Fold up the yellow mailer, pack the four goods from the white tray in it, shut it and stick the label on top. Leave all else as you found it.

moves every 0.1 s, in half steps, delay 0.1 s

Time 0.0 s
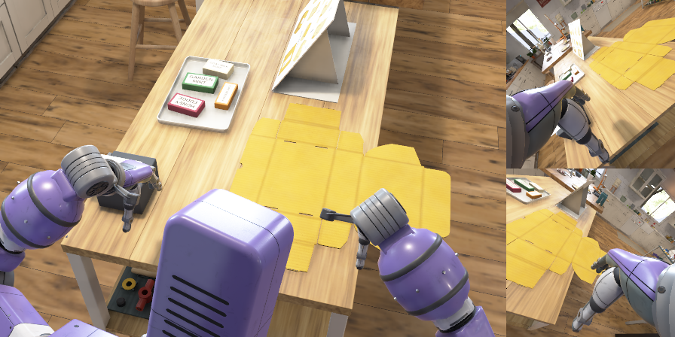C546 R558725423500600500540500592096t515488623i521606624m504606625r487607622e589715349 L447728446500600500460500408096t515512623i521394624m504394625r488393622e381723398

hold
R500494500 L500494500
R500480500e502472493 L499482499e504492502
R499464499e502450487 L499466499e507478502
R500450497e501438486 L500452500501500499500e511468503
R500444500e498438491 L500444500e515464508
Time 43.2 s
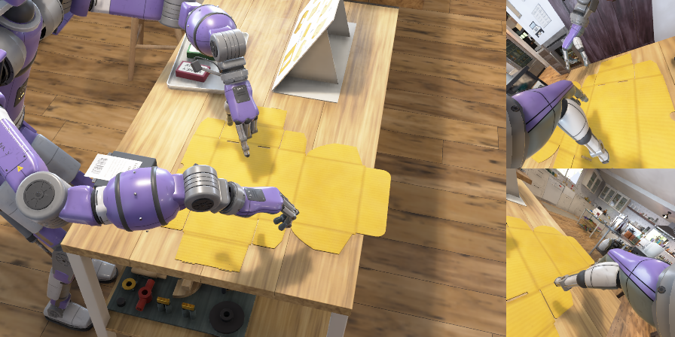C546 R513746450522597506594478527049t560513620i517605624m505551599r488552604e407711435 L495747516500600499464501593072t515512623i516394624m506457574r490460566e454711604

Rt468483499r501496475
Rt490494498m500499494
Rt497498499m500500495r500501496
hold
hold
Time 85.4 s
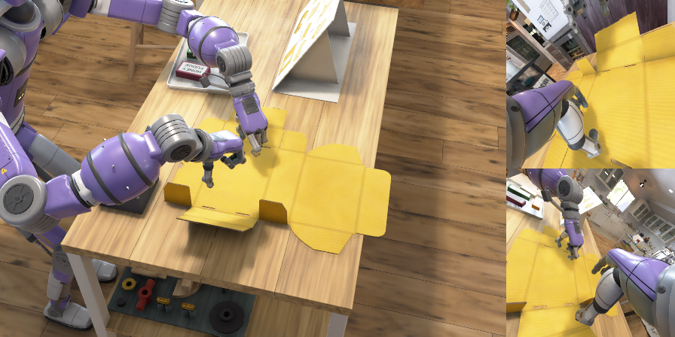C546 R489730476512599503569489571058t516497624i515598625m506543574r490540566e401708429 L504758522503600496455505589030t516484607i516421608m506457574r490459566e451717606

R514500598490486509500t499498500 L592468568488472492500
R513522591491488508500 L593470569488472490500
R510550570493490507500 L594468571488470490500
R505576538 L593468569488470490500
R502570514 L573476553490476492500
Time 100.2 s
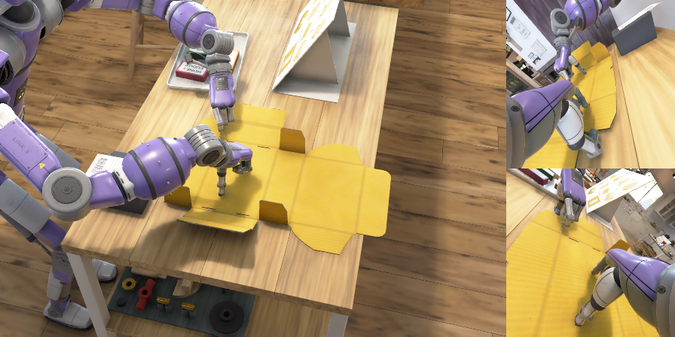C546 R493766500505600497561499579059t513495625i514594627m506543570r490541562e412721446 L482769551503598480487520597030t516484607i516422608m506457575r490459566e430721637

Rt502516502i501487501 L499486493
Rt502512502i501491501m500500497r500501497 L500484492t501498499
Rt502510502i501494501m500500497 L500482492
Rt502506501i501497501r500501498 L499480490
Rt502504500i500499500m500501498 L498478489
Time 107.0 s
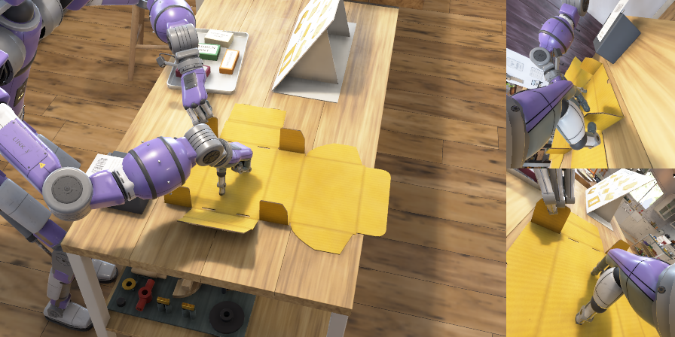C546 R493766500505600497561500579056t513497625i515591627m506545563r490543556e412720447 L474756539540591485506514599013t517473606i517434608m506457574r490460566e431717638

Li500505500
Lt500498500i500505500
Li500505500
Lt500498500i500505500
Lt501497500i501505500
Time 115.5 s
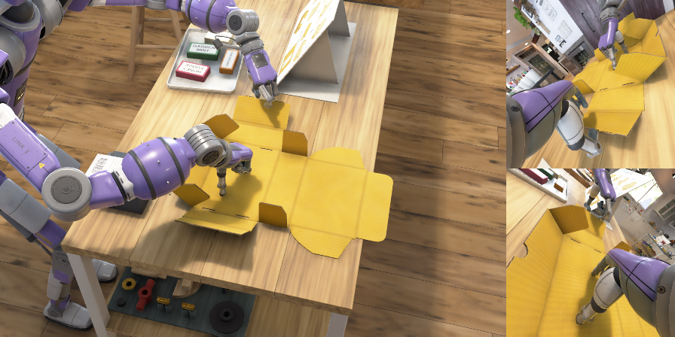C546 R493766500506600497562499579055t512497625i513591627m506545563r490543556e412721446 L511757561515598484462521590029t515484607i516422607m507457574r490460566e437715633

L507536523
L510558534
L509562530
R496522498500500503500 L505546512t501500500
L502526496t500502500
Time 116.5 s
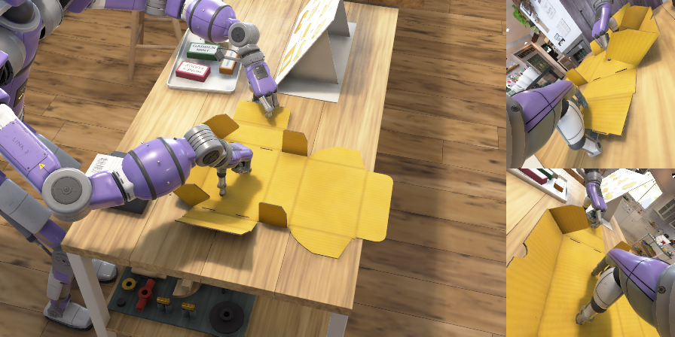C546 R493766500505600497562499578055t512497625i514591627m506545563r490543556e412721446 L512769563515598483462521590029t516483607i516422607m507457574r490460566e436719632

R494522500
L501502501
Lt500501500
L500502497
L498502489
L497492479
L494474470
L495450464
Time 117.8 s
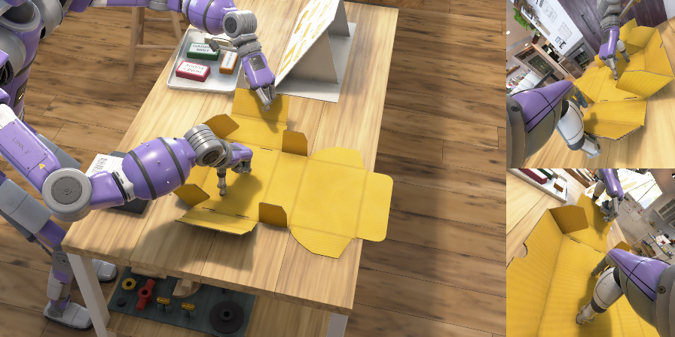C546 R493766500505600497562499578055t512497625i513591627m506545563r490543556e412721446 L509752551515598484462521590030t516485607i516422607m507457574r490460566e440714630

L484450420t501499499
L483462413
L490474444
L506486513t501498499
L518488567
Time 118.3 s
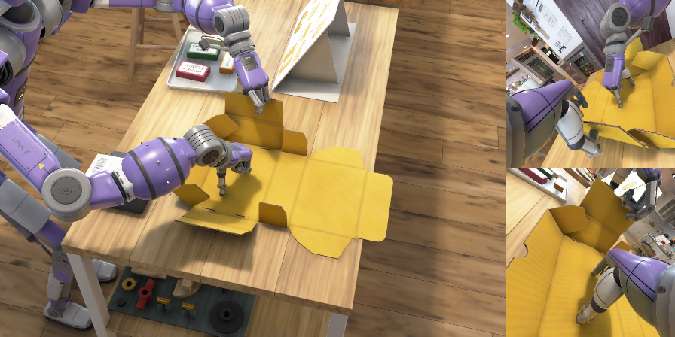C546 R493766500505600497562499578055t512497625i513591627m506545563r490543556e412721446 L505739533515598484463521590030t516484607i516422607m507457574r490459566e447711621

L523490587
L521482576
L514472545t500501500
L506472519t499501500
L503484506
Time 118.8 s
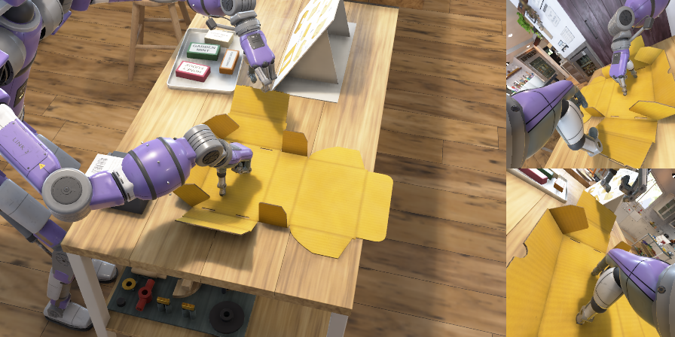C546 R493766500505600497562499578055t512497625i513591627m506545563r490543556e412721446 L509734550515597483462521590028t517483606i516422607m507457574r490459566e443708630

hold
L503502500
hold
L512506481506508492500t501495500i501506500
L532510449517522474500t501490500i501511500
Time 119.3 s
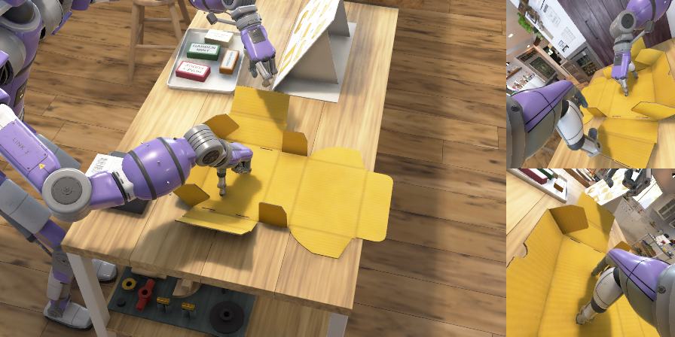C546 R493766500505600497562499578055t512497625i513591627m506545563r490543556e412721446 L509732550515597484463521590029t516483607i516422607m507457574r490459566e443707630

L547514424524534461500t500497499i500502499r500500499e544498427
L551516416527536459500t501492497i501507497m500500498r500500497e545494419
L550520422526534460500t500501500i500504500m499500500r500501500e538496420
L550528427523532463500t500501501i500504502r500500501e529502422
L547538441518526470500t500499502i500501502e520506433
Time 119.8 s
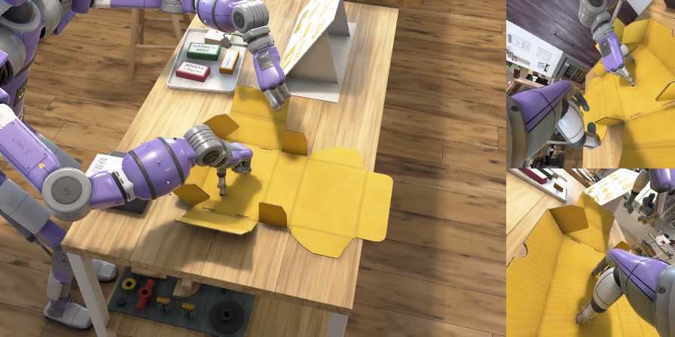C546 R493766500505600496562499578055t512497625i513591627m506545563r490543556e412720446 L522736532543590495496507600015t517475606i517433607m506457573r490460565e453706613

L540548464511514482500t500498499i500503499
L532556482t501490497i502510496m501500498r500500497
L529556490500502497500t500499499i500501499m500500501r501500500
L523548493t500501501i499497501r500500501
L520542495
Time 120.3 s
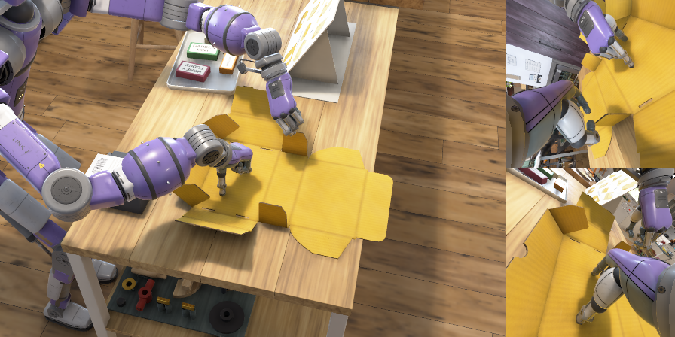C546 R493766500505600497562499578055t512497625i513591627m506545563r490543556e412720446 L531748524553585496506500600008t517471605i518437606m506457573r490460565e456710599

L517534495
L516532496
L511526498
hold
L503504500
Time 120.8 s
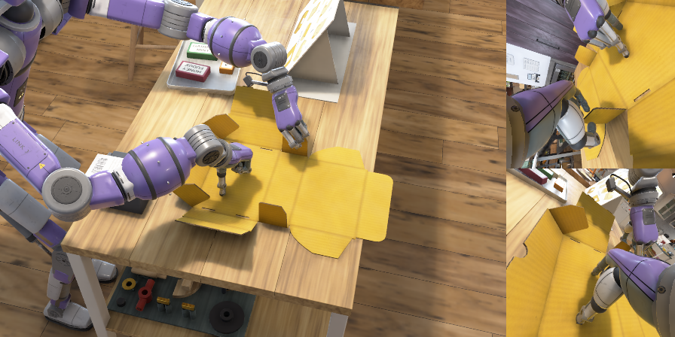C546 R493766500505600497562499578055t512497625i513591627m506545563r490543556e412720446 L535756523553585496506500600013t517473606i517434607m506457574r490460566e455713593

L503502500
hold
hold
Lt501495500i501505500
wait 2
Lt500498500i500505500
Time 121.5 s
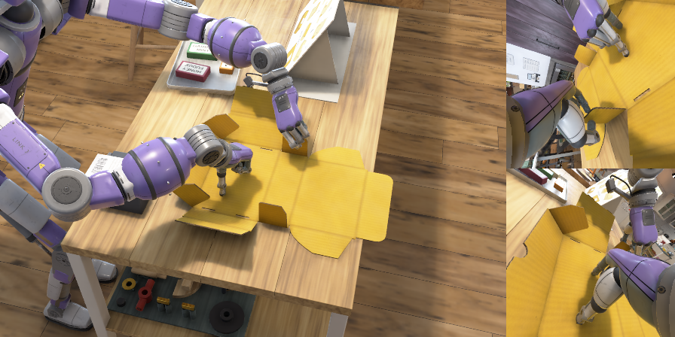C546 R493766500505600497562499578055t512497625i513591627m506545563r490543556e412720446 L535756523553585496506500600007t518469606i518438608m506457574r490460566e455713593

hold
Lt500498500i500505500
Lt500497500i501505500
Lt500497500i501505500
Lt500497500i501505500
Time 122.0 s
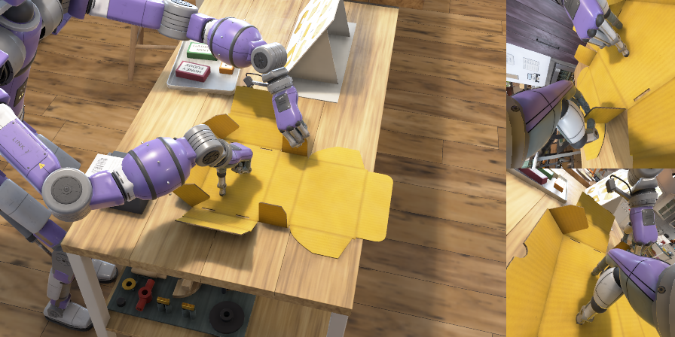C546 R493766500505600497562499578055t512497625i513591627m506545563r490543556e412720446 L535756523553585496506500600000t518466607i519444608m506457574r490460566e455713593

Lt500497500i500504500
Lt500497500
Lt500498498i500503498
Lt501491494i502510493m500500498r500500497
Lt502484489i504516488m501500497
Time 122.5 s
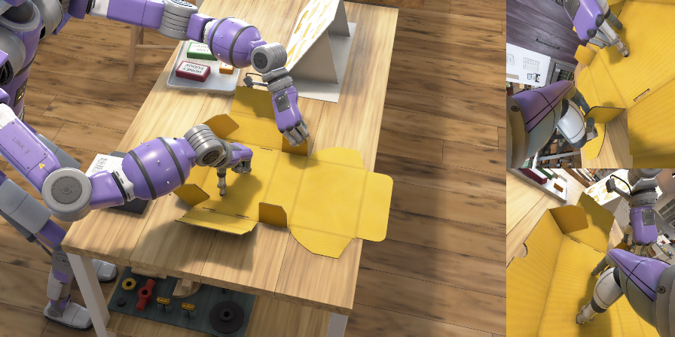C546 R493766500505600497562499578055t512497625i513591627m506545563r490543556e412720446 L535756523553585496506500600000t517463606i519447608m506457574r490460566e455713593

Lt503482488i504518486m501500497r500500497
Lt503481488i504519486m500500497r500500497
Lm500500497
Lm500500497r500500497
L501502499m500500497r500499497
hold
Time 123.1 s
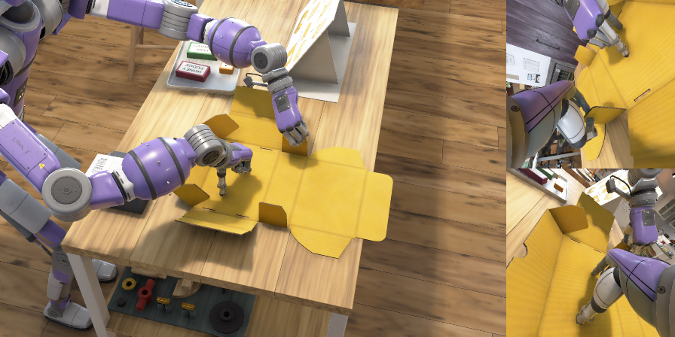C546 R493766500505600497562499579055t512497625i513591627m506545563r490543556e412720446 L535756523553585496507501600000t517463606i519448608m507457569r490459561e455713593

Lm500500497r500499497
L501502499
L500500500
L496498501503500503500m500499498r500499499
L490494504503500506500
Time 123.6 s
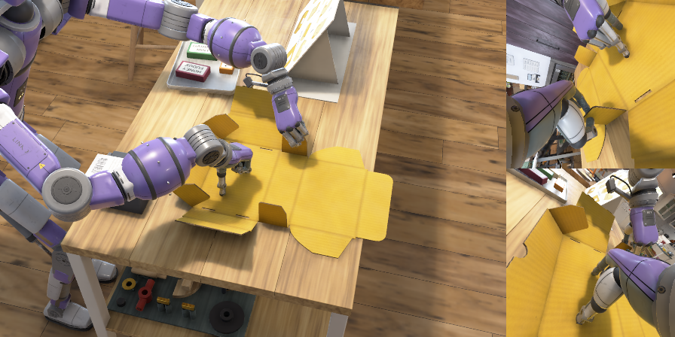C546 R493766500505600497562499579055t512497625i514591627m506545563r490543556e412720446 L535756523553585496507500600000t517463606i519448608m507457565r490458557e455713593

L486490505501500507500
L480490508501502510500
L474488507501502513500
L469490507501504516500
L466492507501504516500
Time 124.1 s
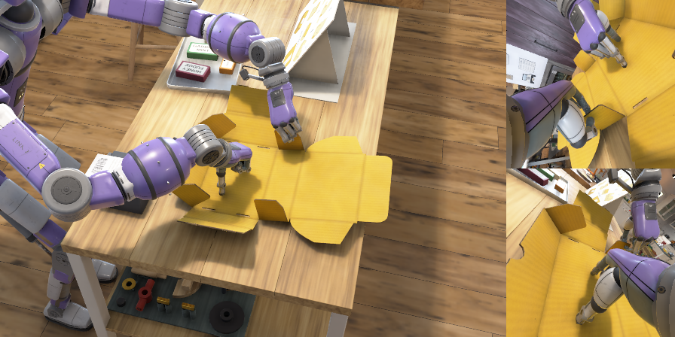C546 R492766500505600497561499579055t512497625i516591628m506545563r490543556e412721446 L529754525546589496509500600000t518462607i519449609m507456563r490457556e455712596

L466498507501504516500
L464504508501504516500
L463512510504504516500
L463520510504504516500e496500517
L463528510505504517500
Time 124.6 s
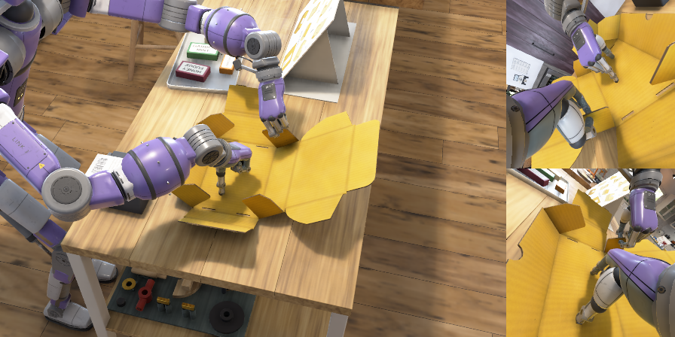C546 R492766500505600497561499579055t512497625i516591628m506545563r490543556e412721446 L520753527535594495512501599000t516462606i519448609m507456563r490457556e455712600

L466534510505504517500
L470540509504506516500
L476546509504506516500t504483490i504519484m500499499
L481546509504504513500t503482489i504518485
L485546508
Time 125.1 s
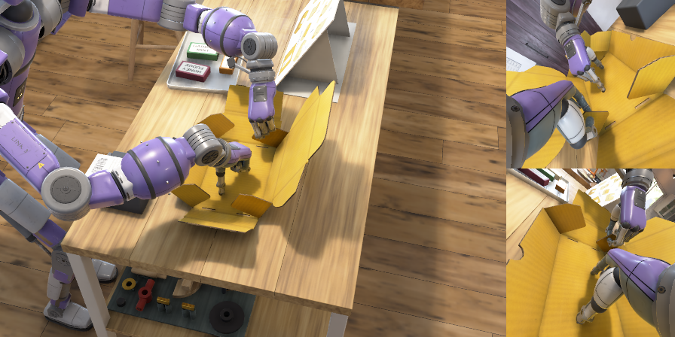C546 R492766500505600497561499579055t512498625i516592628m506545563r490543556e412721446 L511757529523597496516501599000t518463605i519449608m507455563r490457556e454713603

L490544507
L497540506
L504536504
hold
hold
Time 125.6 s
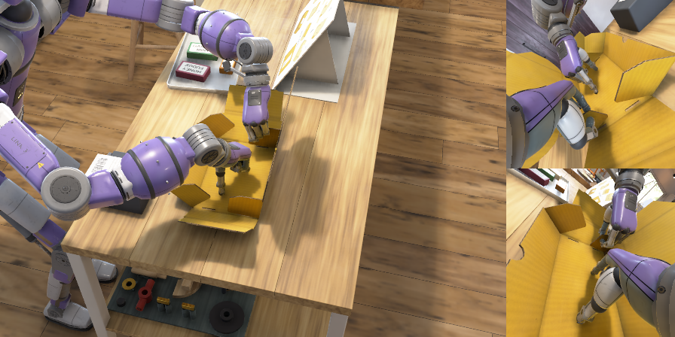C546 R492766500505600497561499579055t511498625i516592627m506545563r490543556e412721447 L508760529522597496517500599000t518463605i520449607m507454560r490457556e452715604

R502498496t504505501i500499500
R502474496
R504450496m500500501
R503444497t500491498i499512497m500499508r500498507
R503466500m500499508
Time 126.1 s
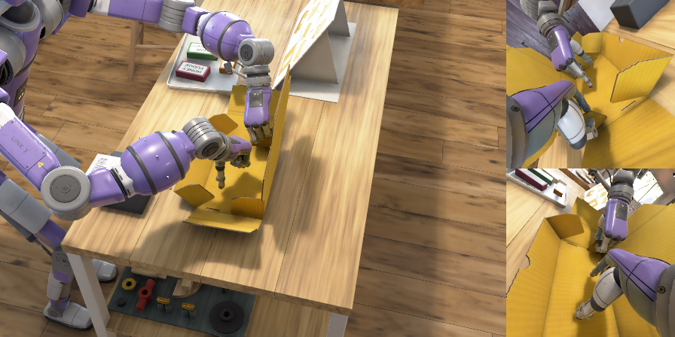C546 R492759499505600496562500579048t515503626i516588628m506545563r490543556e413718445 L509761529522597496517500599000t517463606i520450607m507454560r490457556e453715604

R503488500m500500506r500499506 L501522501
Rm500500505r500499505
Rr500499503
Ri500504499
hold
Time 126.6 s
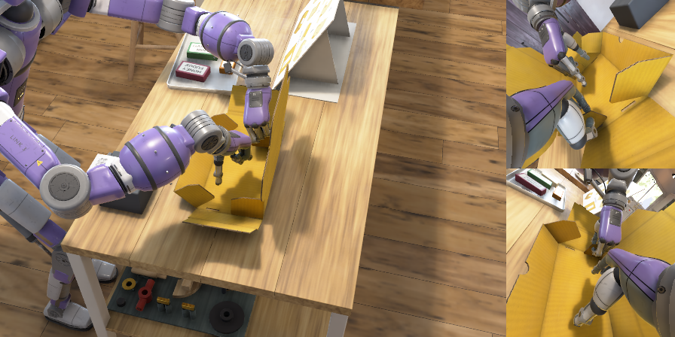C546 R492756499504600497562500579061t515494624i515596627m506543574r490540566e413716445 L509761529522597496517500599000t517463606i520450607m507454560r490457556e452715604

R504504502
R506504500
hold
hold
hold
R492478491500496497500t500507500i500498499
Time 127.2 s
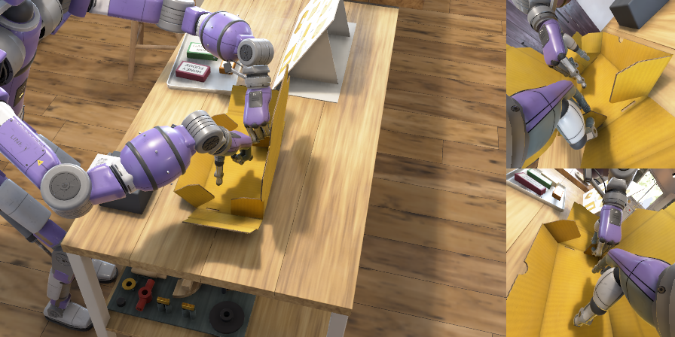C546 R492756499504600497562500579062t515494624i515598626m506544574r490540566e414716445 L509761529522597496517500599000t517463606i520450607m507454560r490457556e452715604

R481452479502492496500t500510499i500493499
R476442471502490493500t500512494i500493499
R475448469503490492500t500512487i500495498
R470456467503488492500t501511484i500493489
R466468463503486492500t501510488i501489482e459486458
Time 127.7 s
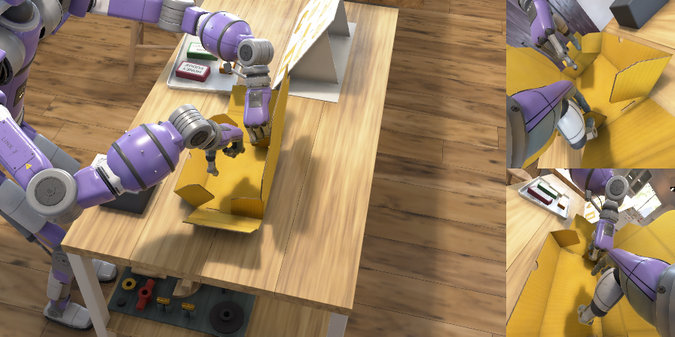C546 R487745494510599498556496582043t515509618i515590625m506544574r490540566e409713438 L509761529522597496517500599000t517463606i520450607m507454560r490457556e452715604

R464478457505486490500t501512494i501490484
R461484454503486489500t501510498i501491492
R460488456503484489500t501504500i502490499
R464490460503486492500i500495500
R479494474503490494500i501495500
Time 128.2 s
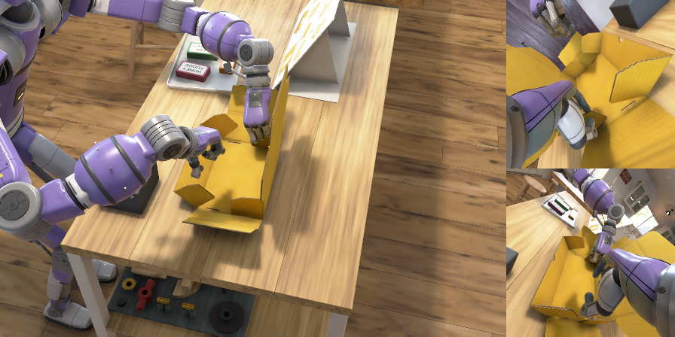C546 R477738484520598503544488589019t517524606i517572608m506544574r490540566e396711428 L509761529522597496517500599000t517463606i520450607m507454560r490457556e452715604

R495500491501496499500i500497500
Rt500503500
Rt500501499
R506504497t500502500
R510522493500498500500t500501499i500498499
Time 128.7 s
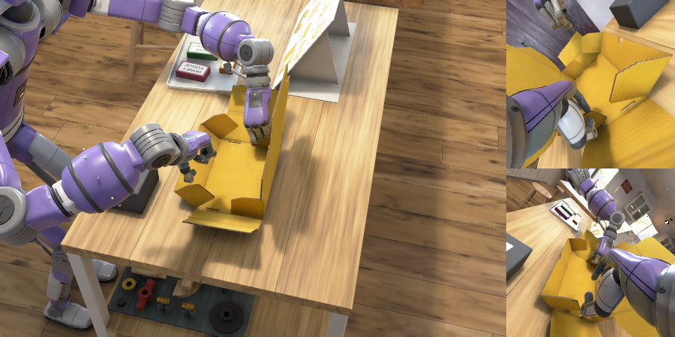C546 R474737481523597505540486591015t517525607i517567608m506544574r490540566e392711425 L509761529522597496517500599000t517463606i520450607m507454560r490457556e452715604

R516540488t500505499i501494498m500500498r500500498
R519548488500496500500t500500499i500499500m500500501r500500501
R516548491t500500501i500502501m500500501r500500501
R509542495500498500500t500499501
R503536497
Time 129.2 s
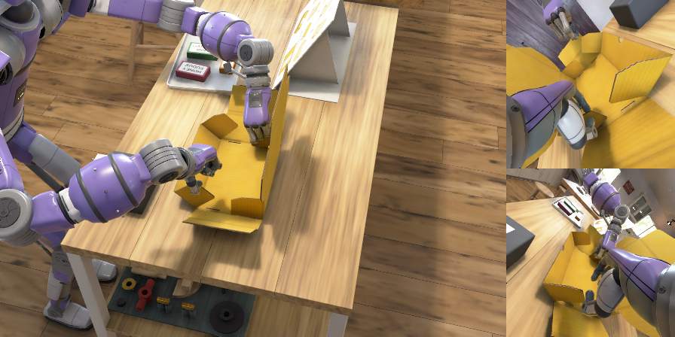C546 R477746478523597506538486591012t517527606i518565607m506543574r490540566e392715427 L509761529522597496517500599000t517463606i520450607m507454560r490457556e452715604

R500532500
R500530500
R500520500
hold
hold
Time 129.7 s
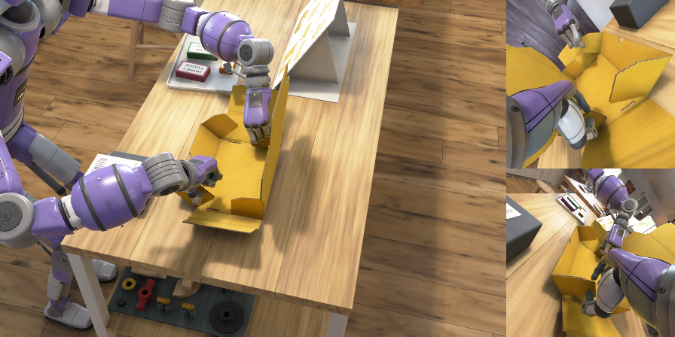C546 R477753478523597506538486592013t517527607i518567608m506543574r490540566e391718428 L509761529522597496517500599000t517463606i520450607m507454560r490457556e452715604

hold
Rt500505500i500495500
hold
Ri500495500
Ri501495500
Rt501501500i501495500
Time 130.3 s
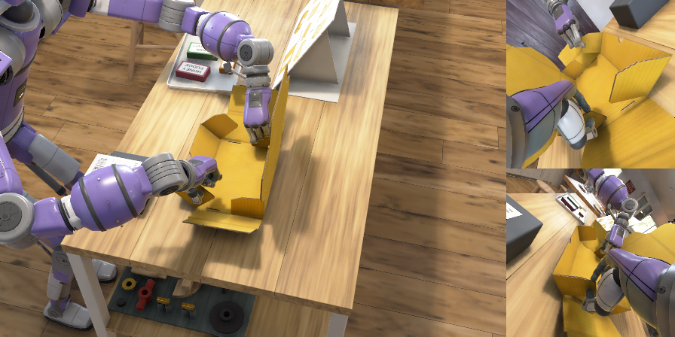C546 R477753478523597506538486592006t517532607i518562608m506543574r490540566e391718428 L509761529522597496517500599000t517463606i520450607m507454560r490457556e452715604

Rt501502500i501495500
Rt500503500i500495500
Rt499504500i500495500
Rt500504500i501495500
hold
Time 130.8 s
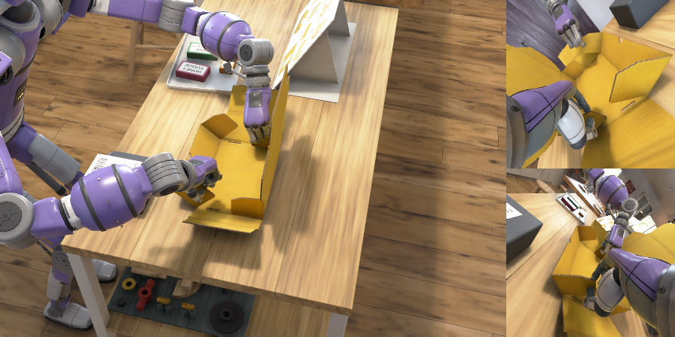C546 R477753478523597506538486592000t517535607i519554608m506543574r490540566e391718428 L509761529522597496517500599000t517463606i520450607m507454560r490457556e452715604

Rt500503499i500498499
Rt501505496i501494496m500500499r500500499
Rt502512492i503487491m500500497r500500497
Rt503518488i504483486
Ri504483487m500500497r500500497
Rt503520487i504482486m500500497r500500497
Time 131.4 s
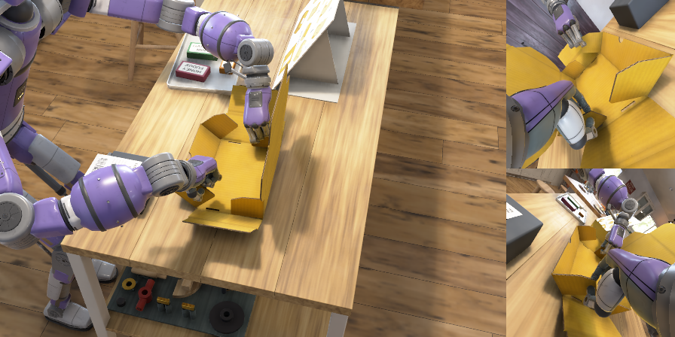C546 R476753478523597506537486592000t517537606i519551608m506544572r490540564e391718428 L509761529522597496517500599000t517463606i520450607m507454560r490457556e452715604

Rm500500497r500500497
R504502502m500500497r500500497
hold
R504502502m500500497r500501497
hold
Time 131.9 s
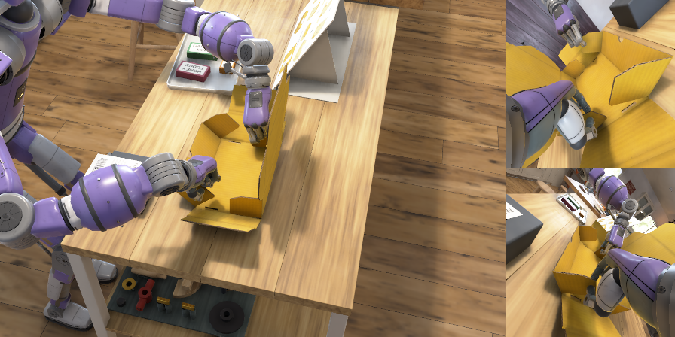C546 R477754478523597506537486592000t518537606i519551608m507544567r490541559e391718428 L509761529522597496517500599000t517463606i520450607m507454560r490457556e452715604

Rm500500497r500501498
R506502500
R513506499503498503500m500501498r500501499
R521510497505496506500
R529512496511494506500
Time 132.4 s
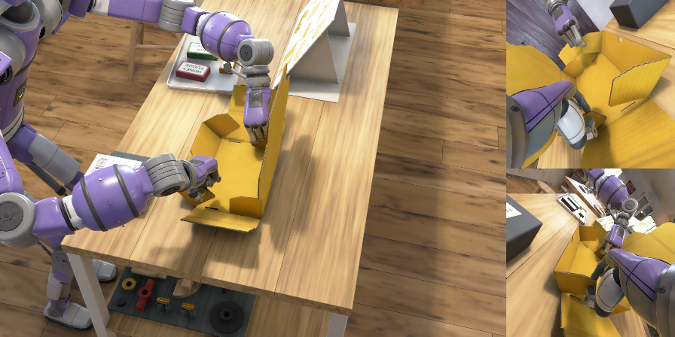C546 R477754478522597507537486592000t518537606i519551608m507544564r490542557e392718429 L509761529522597496517500599000t517463606i520450608m507454560r490457556e452715604

R533516494515492508500
R530518494515492508500
R529522496514492506500t503518489r500501499
R526524496513492505500
R526526496513492505500i505481484
